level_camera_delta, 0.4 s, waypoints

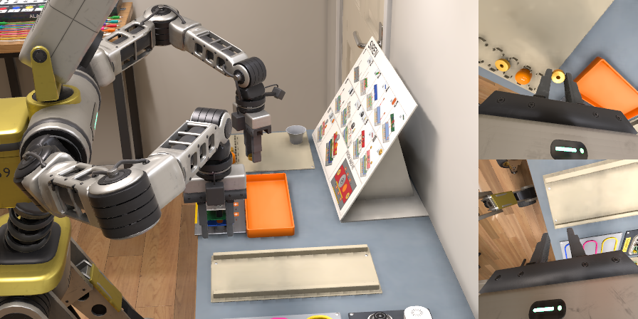R -76 781 1201, 0 100 0, 100 0 7, 34. L -7 867 1655, 1 100 0, 42 0 -91, 25. Base. Camera 912, -2 47 88, 100 5 0

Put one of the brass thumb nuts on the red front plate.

R500500500 L458428355500500500492 B500500500
